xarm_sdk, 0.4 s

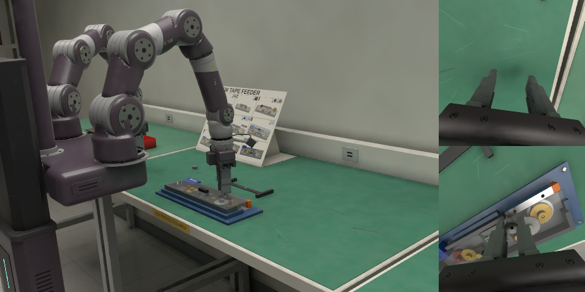R 394 -155 57, -1 0 -100, -34 -94 0, 20. L 413 401 68, 0 0 -100, 17 98 0, 50. Base. Camera -441 -1244 527, 59 77 -24, 78 -62 -6
right.set_servo_cartesian([394.2, -155.1, 57.0, -179.9, 0.3, -19.9])
right.set_gripper_position(184)
left.set_servo_cartesian([412.5, 401.3, 67.9, -179.8, -0.2, 170.0])
left.set_gripper_position(453)
base.move(0.0, 0.0, 0.0)

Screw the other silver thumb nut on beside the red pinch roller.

right.set_servo_cartesian([394.3, -155.0, 57.1, -179.9, 0.4, -19.9])
right.set_gripper_position(0)
left.set_servo_cartesian([451.7, 355.1, 62.8, -179.8, -0.2, 169.9])
base.move(0.1, 0.1, 0.0)
